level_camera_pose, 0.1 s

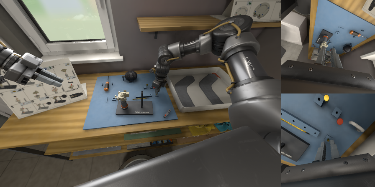R 125 517 464, 0 100 0, 62 0 79, 16. L -349 272 295, 54 83 16, -28 0 96, 18. Base. Head -16 50. Camera 1399, 0 76 65, 100 0 0
R531629366500600500562500579016 L413568324554583516472500596018 B500500500 E500500

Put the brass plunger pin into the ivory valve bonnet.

R530634367
